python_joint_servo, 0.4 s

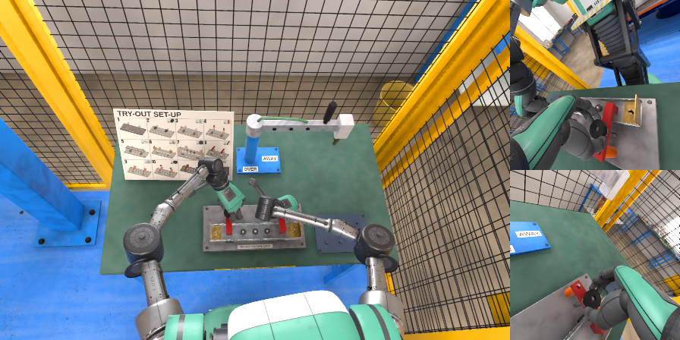R joints 69 23 -88 93 42 -110 130, 470 -92 113, 0 1 -100, 45 -89 -1, 30, tips 15 24 124, 24 69 125, 6 69 125, -10 43 56, -22 42 51. L joints 78 26 -93 62 119 -86 -108, 469 98 116, 1 -1 -100, 75 66 0, 30, tips 17 -25 124, 25 -69 125, 6 -70 125, -10 -43 56, -22 -42 51. Torso joints 381. Base. Camera 35 126 1336, 44 -10 -89, -5 -100 8
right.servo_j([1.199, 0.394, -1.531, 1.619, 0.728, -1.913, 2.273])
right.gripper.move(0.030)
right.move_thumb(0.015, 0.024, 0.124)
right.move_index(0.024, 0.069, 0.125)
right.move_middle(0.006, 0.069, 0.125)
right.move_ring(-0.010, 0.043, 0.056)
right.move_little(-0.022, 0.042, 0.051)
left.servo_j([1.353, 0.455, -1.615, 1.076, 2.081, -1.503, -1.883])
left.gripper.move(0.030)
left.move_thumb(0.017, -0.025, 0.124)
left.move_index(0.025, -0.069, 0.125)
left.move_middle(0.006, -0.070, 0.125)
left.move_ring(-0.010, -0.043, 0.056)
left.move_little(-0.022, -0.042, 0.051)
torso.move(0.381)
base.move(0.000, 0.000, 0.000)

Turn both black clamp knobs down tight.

right.servo_j([1.270, 0.259, -1.577, 1.361, 1.000, -2.009, 2.658])
right.gripper.move(0.029)
right.move_thumb(0.015, 0.023, 0.124)
right.move_index(0.024, 0.070, 0.125)
right.move_middle(0.006, 0.070, 0.125)
right.move_little(-0.021, 0.042, 0.051)
left.servo_j([1.392, 0.262, -1.701, 0.861, 2.031, -1.736, -2.289])
left.gripper.move(0.029)
left.move_thumb(0.017, -0.024, 0.124)
left.move_index(0.024, -0.071, 0.125)
left.move_middle(0.006, -0.071, 0.125)
left.move_ring(-0.011, -0.043, 0.056)
left.move_little(-0.022, -0.041, 0.051)
torso.move(0.382)
